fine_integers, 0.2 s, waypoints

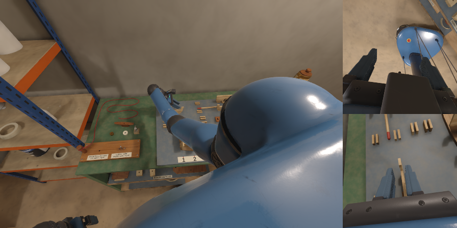R 551 -465 995, -39 -59 -71, -83 55 0, 25. L 271 281 985, 0 0 -100, 0 -100 0, 94. Base. Head -38 53. Camera 89 -46 1713, 47 -37 -80, -62 -79 0
55056,-46453,99452,11421,-21182,4712,2451,27091,28054,98500,31415,11,10,9400,0,0,0,-6634,9240

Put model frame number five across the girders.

54930,-46312,99245,11447,-21226,4678,2450,27091,28038,98551,31414,11,14,9400,17,28,5,-6626,9240
